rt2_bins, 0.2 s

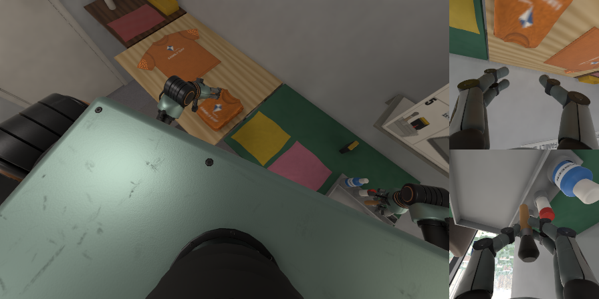R 367 -580 143, 6 -35 -93, 99 16 1, 10, tips 0 -13 145, 12 14 146, -12 14 146. L 485 277 276, 71 0 -71, 0 100 0, 50, tips 0 34 146, 12 -33 147, -12 -33 147. Base. Camera 98 21 817, 28 14 -95, 43 -90 0

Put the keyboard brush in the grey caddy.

0 141 97 122 127 130 100 255 128 128 128 128 128 128 128 128 128 128 128 128 128 128 128 154 128 128 128 128 128 128 128 128 128 128 128 128
